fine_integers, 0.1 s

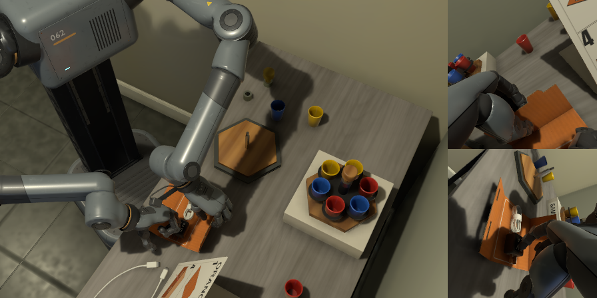R 540 -104 47, 45 1 -89, -2 100 0, 45, tips 16 5 121, 27 88 123, 6 44 75, -13 41 67. L 580 6 78, -3 -2 -100, -87 -49 3, 17, tips 17 -34 124, 25 -65 125, 6 -71 125, -15 -69 121. Camera 1038 -282 1307, -41 31 -86, 62 78 -2
53997,-10423,4685,-306,26747,6,4492,1646,455,12147,2739,8814,12286,560,4380,7496,-1313,4051,6667,58017,564,7786,26874,-15704,-230,1722,1705,-3427,12396,2517,-6544,12522,560,-7055,12480,-1456,-6905,12066

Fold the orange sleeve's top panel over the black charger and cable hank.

53949,-10476,4421,-334,26784,-80,4541,1656,468,12143,2738,8902,12210,560,4381,7507,-1319,4050,6677,58022,478,7698,27020,-15808,-21,1216,1705,-3927,12396,2503,-6442,12447,560,-7082,12397,-1455,-6907,12048
